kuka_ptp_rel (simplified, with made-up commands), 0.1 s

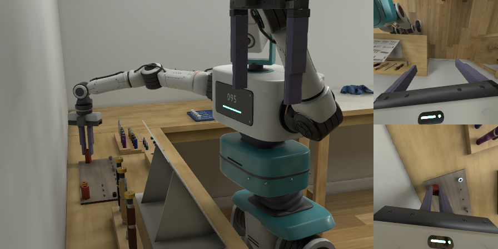R joints 99 68 -122 40 111 -78 -84, 426 -689 56, 0 0 -100, -80 60 0, 18. L joints 150 4 112 46 29 115 128, 383 485 508, 0 0 -100, 0 100 0, 128. Torso joints 389. Base. Camera 770 1033 635, -41 -87 -27, -90 43 -2

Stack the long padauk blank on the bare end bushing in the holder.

R: PTP_REL {A1 0.34, A2 0.10, A3 0.05, A4 0.15, A5 -0.26, A6 -0.26, A7 0.10}
R: GRIP(0.0)
